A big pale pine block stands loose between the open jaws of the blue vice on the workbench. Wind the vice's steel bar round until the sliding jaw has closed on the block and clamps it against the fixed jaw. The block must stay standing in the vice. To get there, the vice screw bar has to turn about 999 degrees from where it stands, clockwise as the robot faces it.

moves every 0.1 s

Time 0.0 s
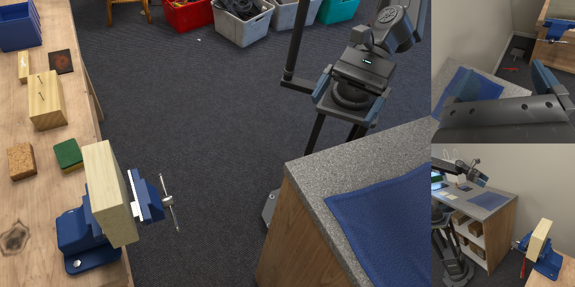C551 R558613361447552432423504563094

R500500500500500500460
R494503500498501498460
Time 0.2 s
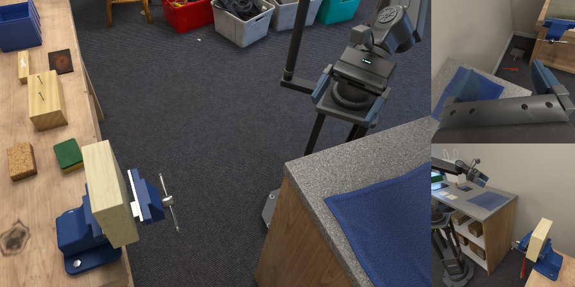C551 R558613361447552432423504563094

R485508500496502494460
R474515501493504491460
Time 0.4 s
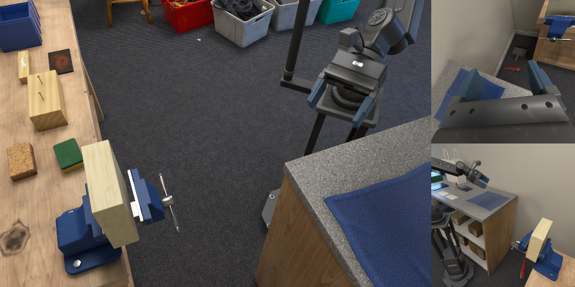C551 R554615361449552431424511565076

R466521501491505489460
R461525501489506488460
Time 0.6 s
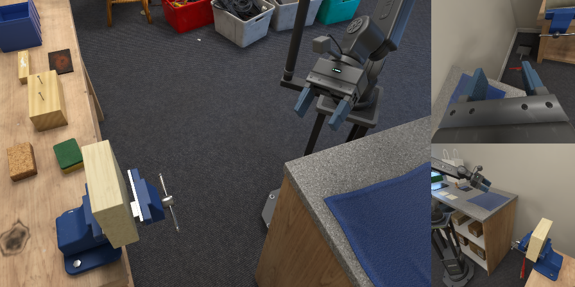C551 R546621361451551430429523566058

R460525500487507489460
R460524501487508491460
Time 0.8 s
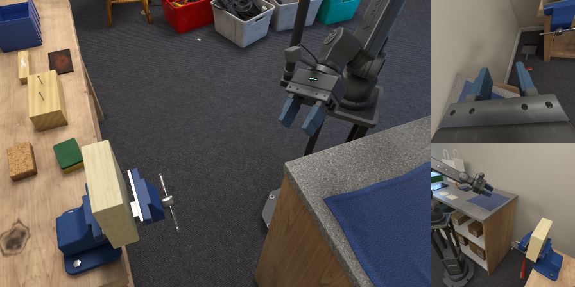C551 R538626361451548427434535567040

R462524501488508493460
R462524501489509494464
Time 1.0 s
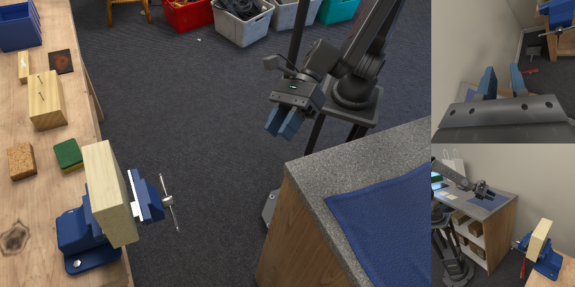C551 R530631361449544426440544567022

R461527501488510495500
R458529501488511496500
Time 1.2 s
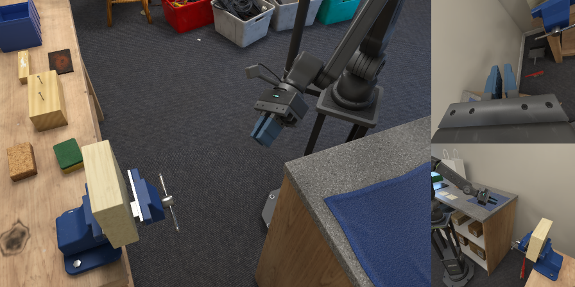C551 R521637361445539426447552567004

R458531501488512498500
R458531501489513499500
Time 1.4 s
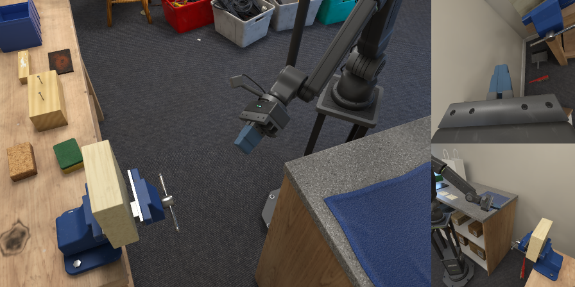C551 R512644361439534428454559567000

R459532501490513501500
R459532501490514502500
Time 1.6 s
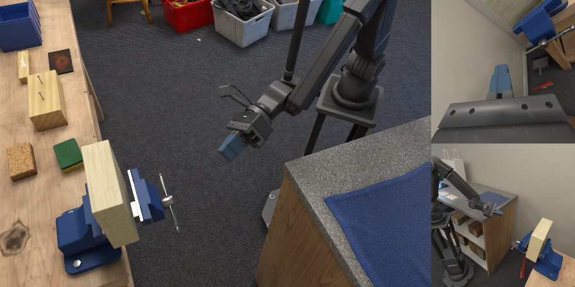C551 R505649361434530431459562566000

R460533501491514503500
R460533502491515505500
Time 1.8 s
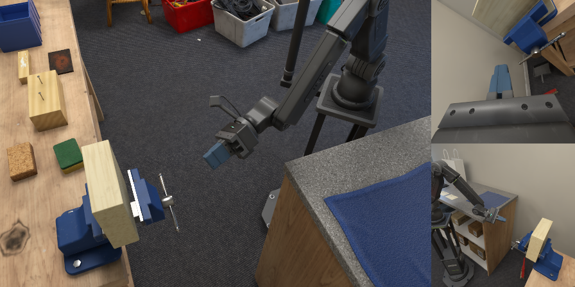C551 R494658362424522438466567566000

R461534502492515506500
R464532501493514506500
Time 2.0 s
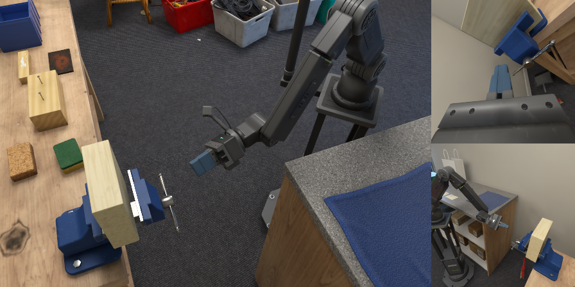C551 R486665362417515446470569565000

R471525501495512506500
R481517501496508505500
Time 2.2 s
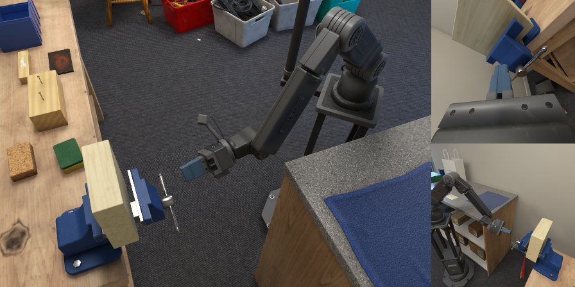C551 R480670362412509453472570565000

R491508500498504502500
hold
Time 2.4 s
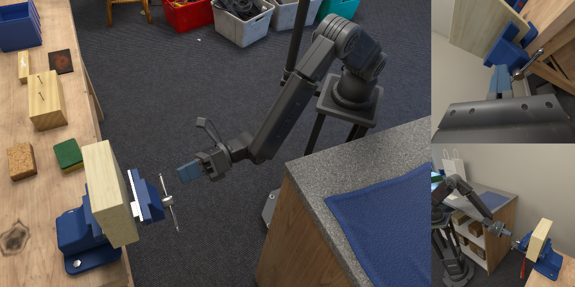C551 R478671362411508454473571565000

R500500500
hold
R499501498
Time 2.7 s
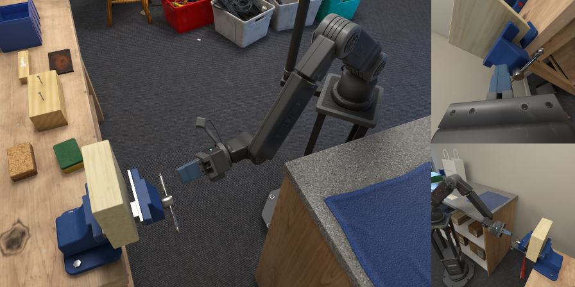C551 R478671362411508454473571565000

R494502493
R489503490
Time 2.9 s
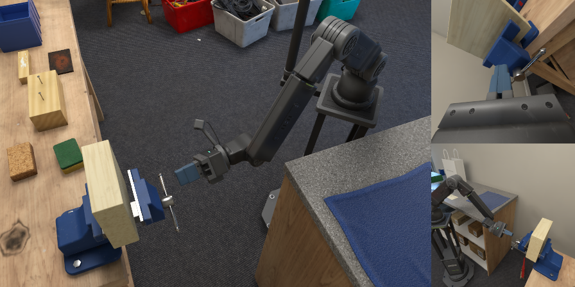C551 R477672361411508454473571565000

R483504492
R480505496
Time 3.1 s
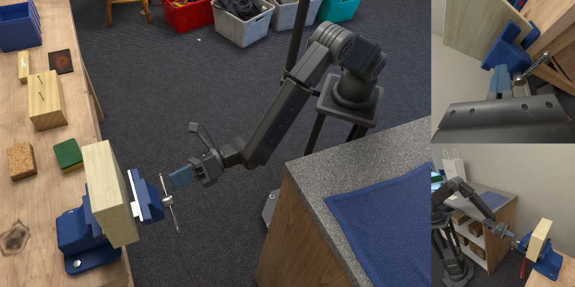C551 R474673359411508454473571565000

R479506501
R481508506500501500500
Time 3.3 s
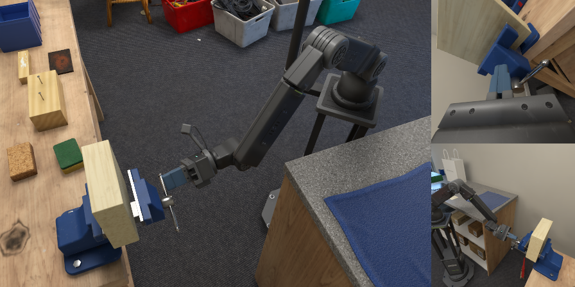C551 R468674360411508454473571565000

R486510509
R491511510
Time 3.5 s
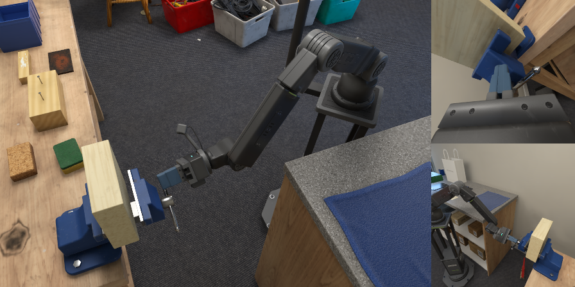C551 R466677361411508455473571565000

R494515511
R495520511
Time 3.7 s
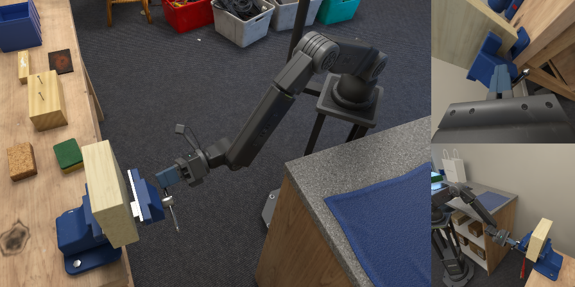C551 R465679363411508455473571565000

R497527508
R498536505501499498500
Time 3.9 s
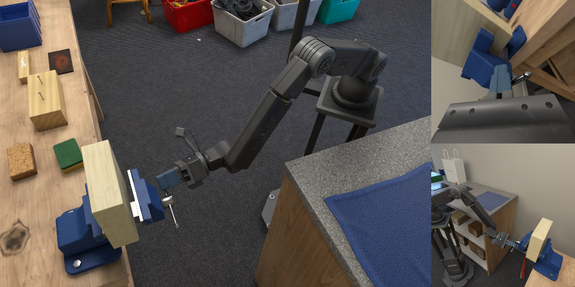C551 R464684364411507454472571564000

R500543498502498497500
R505543487502496496500
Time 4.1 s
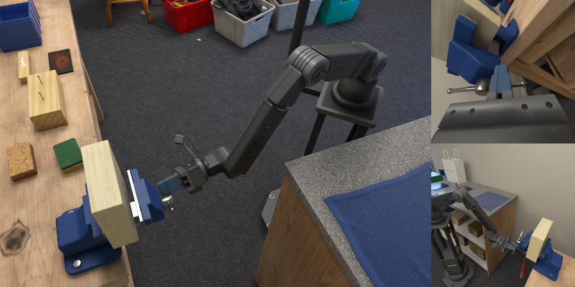C551 R464692363412508452472571564000

R510535475502495496500
R514528467503495495500
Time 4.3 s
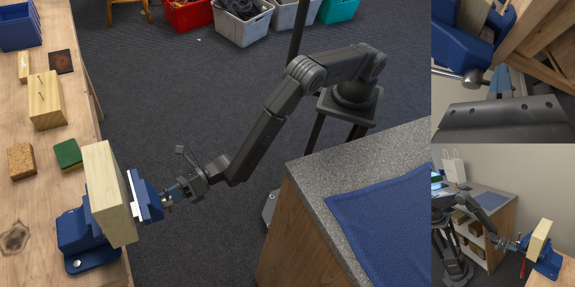C551 R466698358414511450472572564000

R516514460503495496500
R516499459502496497500
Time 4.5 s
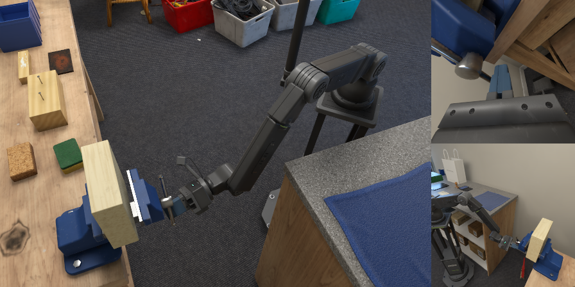C551 R469700350416514447472571564000

R515484462
R512473469501498499500
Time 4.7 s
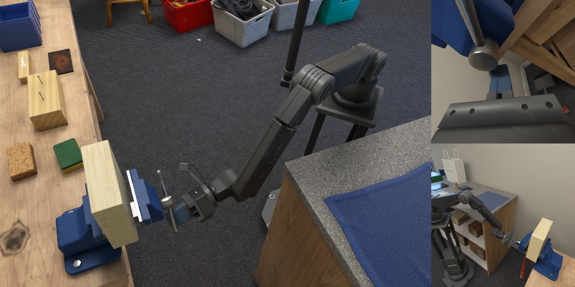C551 R471697344416516448473572565000

R508461476500498501500
R505454483500500503500
